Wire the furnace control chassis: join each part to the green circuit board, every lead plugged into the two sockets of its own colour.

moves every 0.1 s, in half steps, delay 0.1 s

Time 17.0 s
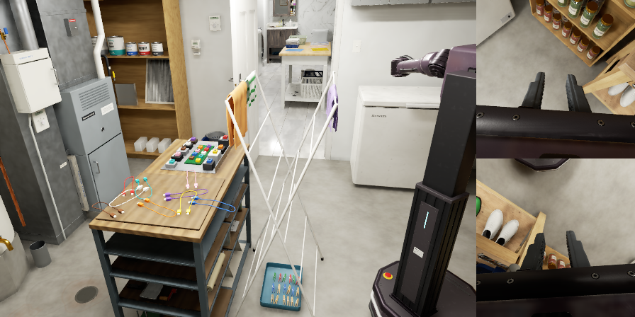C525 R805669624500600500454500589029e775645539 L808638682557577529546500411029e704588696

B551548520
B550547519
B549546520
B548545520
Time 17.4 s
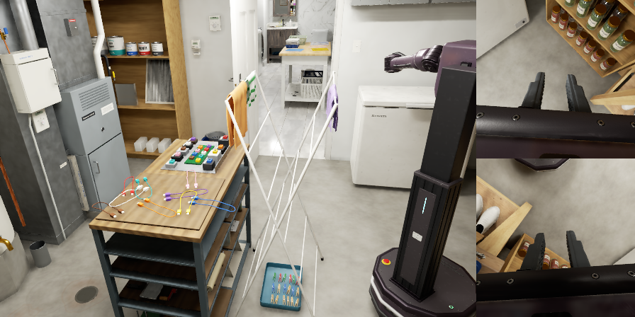C525 R812669658500600500448500586029e787645571 L811638716555577533552500414029e706588724

B546544519
B545543518
B544541517
B543539516
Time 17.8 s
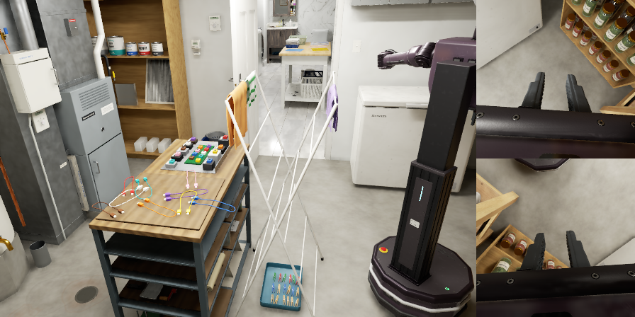C525 R815669689500600500443500582029e795645602 L811638747553577536557500418029e706588749

B541538516
B538536516
B537534515
B535533514
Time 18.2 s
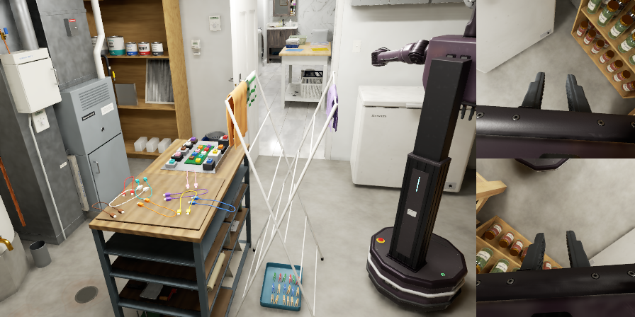C525 R817669719500600500439500579029e803645635 L810638777551577539561500421029e705588776

B533531513
B531529512
B529527511
B527525511
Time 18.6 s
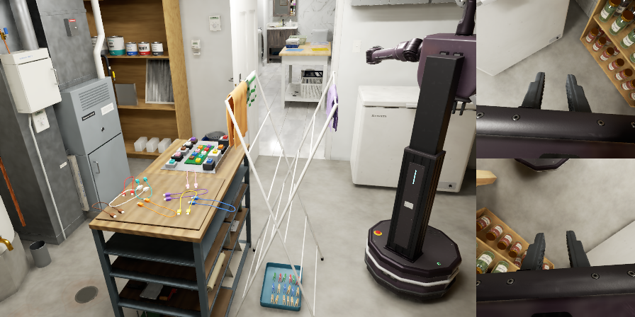C525 R817669738500600500436500577029e806645651 L808638796550577541564500423029e703588790

B525522510
B522520509
B520519508
B518517507
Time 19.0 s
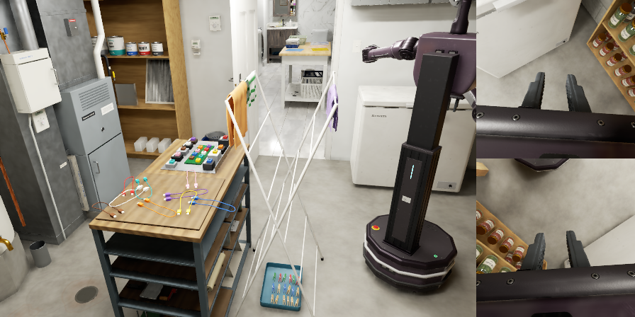C525 R817669756500600500434500575029e809645671 L806638813548577542566500425029e701588806

B515514506
B512511505
B510509504
B508507503
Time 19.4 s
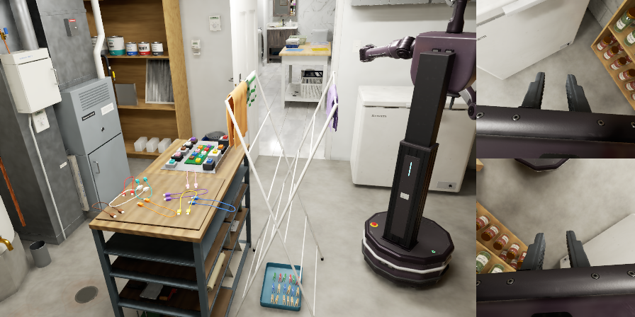C525 R817669764500600500433500574029e809645678 L805638821548577543567500426029e700588811

B506505502
hold
B502501502
B504501507
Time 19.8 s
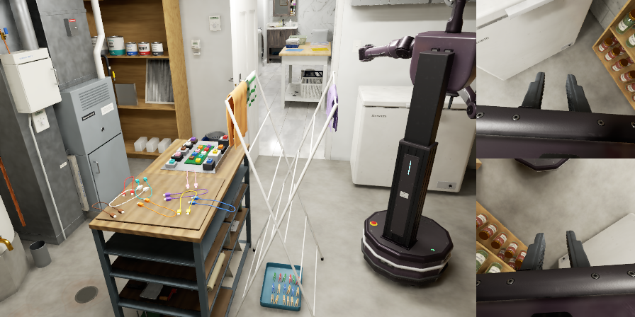C525 R817669767500600500432500573029e810645682 L804638824548577543568500426029e700589814

B509503514
B514504522
B519506530
B524507537
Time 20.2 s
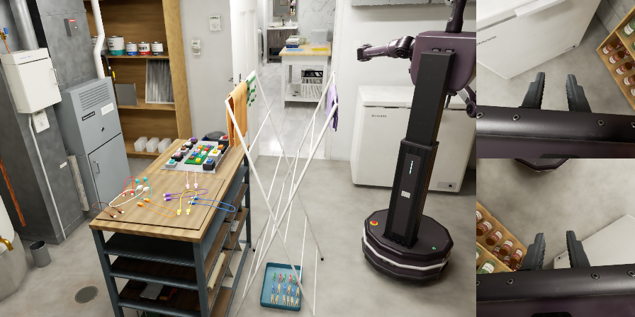C525 R815669776500600500428500569029e814645691 L799638832545577546572500431029e695589815

B528509544
B531510550
B534511556
B538512561
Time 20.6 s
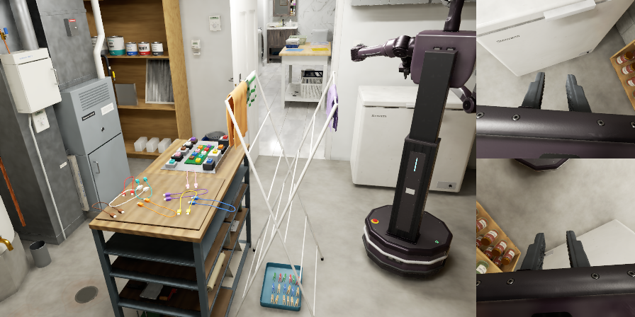C525 R809669796500600500418500557029e820645712 L785638849537577553582500442029e684588817

B541514566
B544515571
B546515574
B547516577
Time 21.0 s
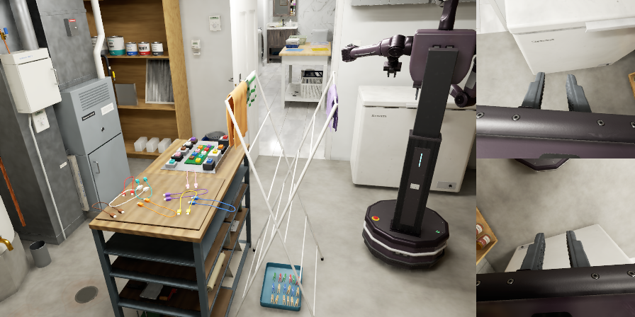C525 R797669820500600500409500541029e824645734 L764638867527577558591500459029e673588817

B549517580
B550518581
B550518582
B550518582
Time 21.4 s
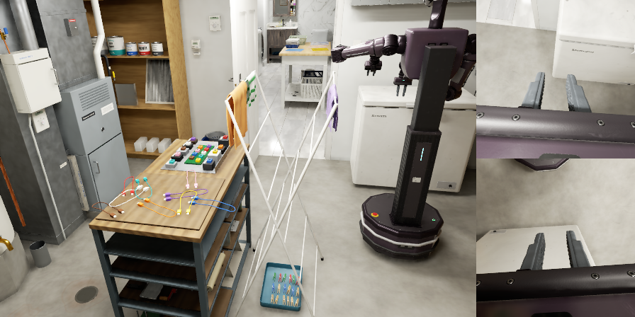C525 R776669846499600500402500518029e822645770 L731638884512577563598500482029e656588814

B550517582
B550517580
B549517578
B547516576
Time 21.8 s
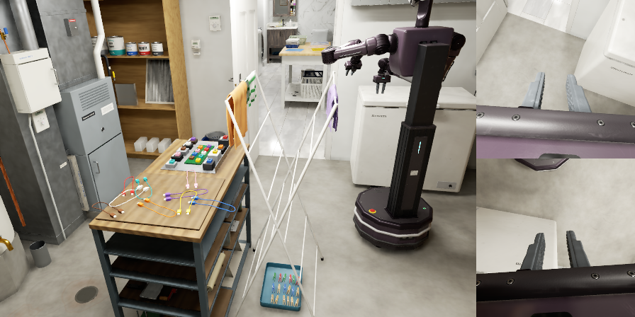C525 R744669870500600500401500490029e808645813 L691638894494577564599500510029e636588804

B544515573
B542514569
B539513564
B536512559
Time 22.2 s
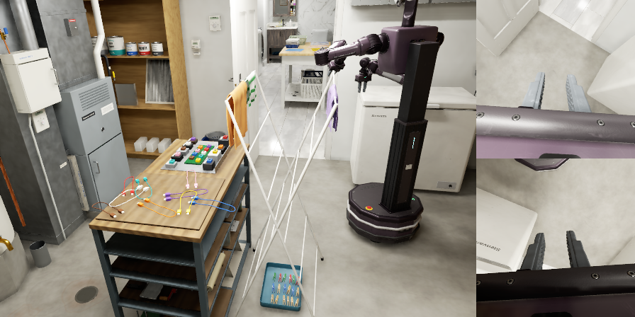C525 R719669880500600500404500471029e795645834 L662638893482577562596500529029e627588796

B533511553
B530509547
B525507540
B521506533
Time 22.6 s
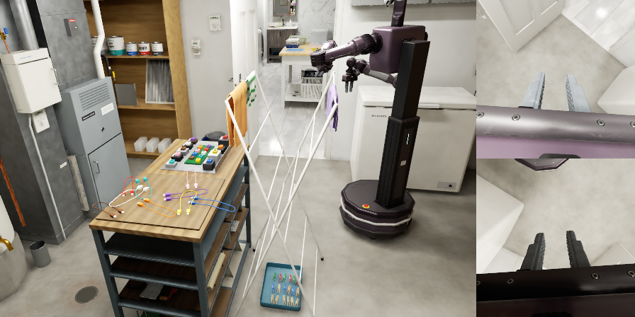C525 R697669884500600500410500456029e779645852 L639638889472577558590500543029e619588787

B517505526
B512503519
B507502512
hold
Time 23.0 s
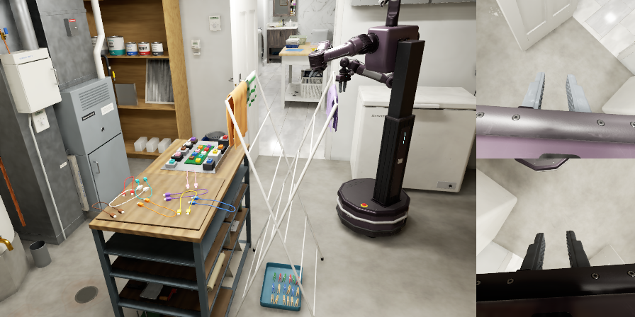C525 R686669886500600500414500450029e768645861 L628638886468577556586500550029e615588781

hold
B500500500
B501501501
B503502501
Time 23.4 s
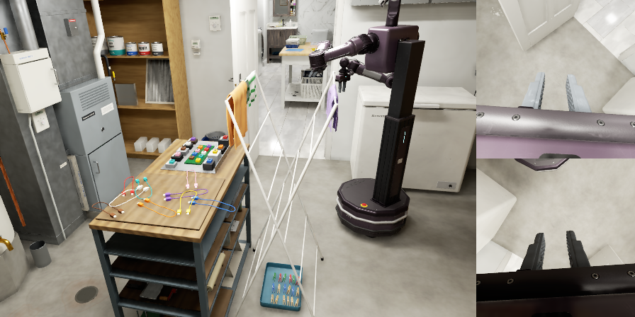C525 R687669885500600500414500449029e768645861 L628638885468576556586500550029e615588781

B506504502
B510507503
B513509504
B515511505
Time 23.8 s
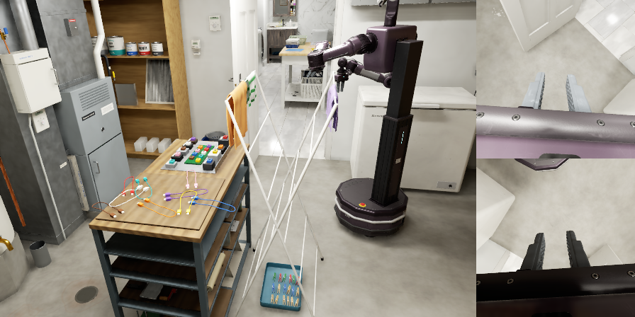C525 R681669887500600500414500449029e763645863 L623638886467577555586500551029e611588782

B518513506
B521515507
B524517508
B526519509
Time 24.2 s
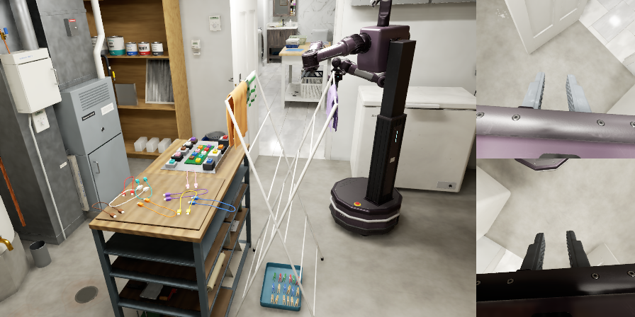C525 R671669889500600500415500447029e755645866 L613638888466577555585500553029e604588783

B528521509
B531523510
B534525511
B536527512
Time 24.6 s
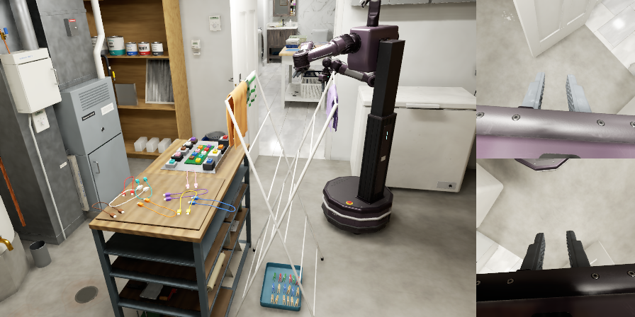C525 R652669894500600500417500444029e734645875 L593638891464577554583500556029e587588786

B538529513
B541530513
B543531514
B544532515
